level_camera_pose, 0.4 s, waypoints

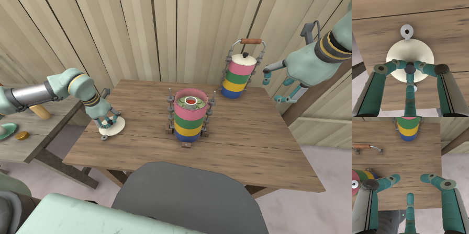R 311 229 327, 10 88 47, 82 20 -54, 51, tips 0 -33 147, 29 17 146, -29 17 146. L -315 471 390, 2 99 13, 95 -6 32, 18, tips 0 17 145, 15 -9 145, -15 -9 145. Base. Head 12 48. Camera 509, 0 75 67, 100 0 0
R578557332510588547582520446051t500500500i500500500m500500500 L421618347502599513595494532018t500500500i500500500m500500500 B500500500 E500500

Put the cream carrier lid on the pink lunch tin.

R578557332510588547582519446051i499500500 L421617347502599513595493532004t500477486i470517478m528517478
